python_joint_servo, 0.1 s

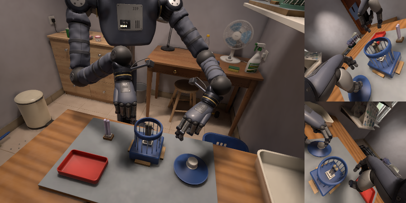R joints 25 8 -32 110 -2 -95 38, 538 -76 210, 3 3 -100, 100 -8 3, 17, tips 15 24 125, 16 69 126, 6 44 75, -10 40 66, -21 39 59. L joints 42 28 -40 73 79 -58 -44, 617 112 161, 6 -22 -97, -48 85 -22, 48, tips 15 -16 124, 24 -78 126, 6 -78 126, -10 -41 64, -22 -39 56. Torso joints 784. Base. Camera 1008 -162 614, -78 27 -57, 29 96 6
right.servo_j([0.444, 0.138, -0.565, 1.918, -0.029, -1.659, 0.662])
right.gripper.move(0.017)
right.move_thumb(0.015, 0.024, 0.125)
right.move_index(0.016, 0.069, 0.126)
right.move_middle(0.006, 0.044, 0.075)
right.move_ring(-0.010, 0.040, 0.066)
right.move_little(-0.021, 0.039, 0.059)
left.servo_j([0.734, 0.486, -0.704, 1.282, 1.387, -1.009, -0.765])
left.gripper.move(0.048)
left.move_thumb(0.015, -0.016, 0.124)
left.move_index(0.024, -0.078, 0.126)
left.move_middle(0.006, -0.078, 0.126)
left.move_ring(-0.010, -0.041, 0.064)
left.move_little(-0.022, -0.039, 0.056)
torso.move(0.784)
base.move(0.000, 0.000, 0.000)

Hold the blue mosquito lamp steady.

right.servo_j([0.509, 0.092, -0.654, 1.834, -0.102, -1.738, 0.827])
right.gripper.move(0.018)
right.move_index(0.015, 0.069, 0.126)
left.servo_j([0.692, 0.503, -0.647, 1.308, 1.592, -1.113, -1.017])
left.gripper.move(0.047)
left.move_middle(0.006, -0.078, 0.125)
left.move_ring(-0.010, -0.040, 0.065)
left.move_little(-0.021, -0.039, 0.058)
torso.move(0.785)
